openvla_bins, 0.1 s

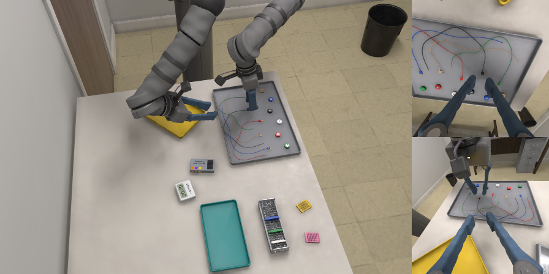R 10 -85 1296, 75 4 66, 45 70 -56, 30. L 157 -118 1361, 19 58 80, -16 -78 60, 24. Camera 1061, -3 -61 -80

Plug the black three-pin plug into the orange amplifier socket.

128 128 128 128 128 128 62 128 131 132 128 129 130 29
